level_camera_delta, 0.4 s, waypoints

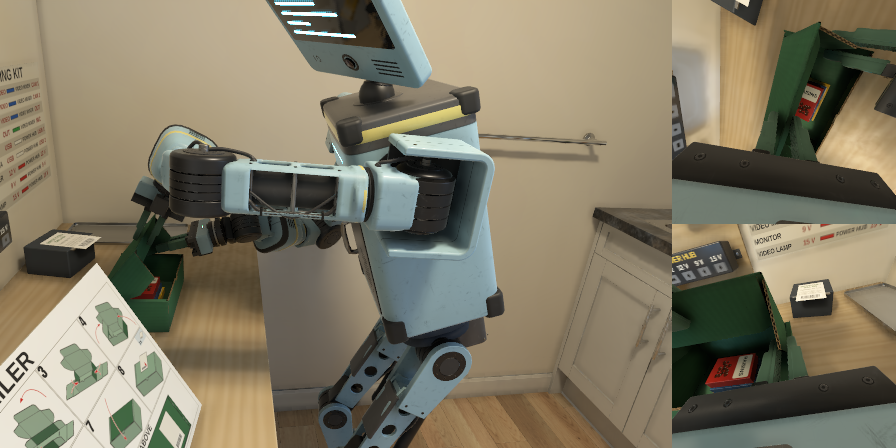R -380 498 1057, -94 27 -18, -19 -2 98, 11. L -380 429 950, -42 90 -8, 88 43 19, 19. Base. Camera 599, 3 36 93, 100 -9 0

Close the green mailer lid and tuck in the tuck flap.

R505499501498499501506 L501504499499499502499 B500500500
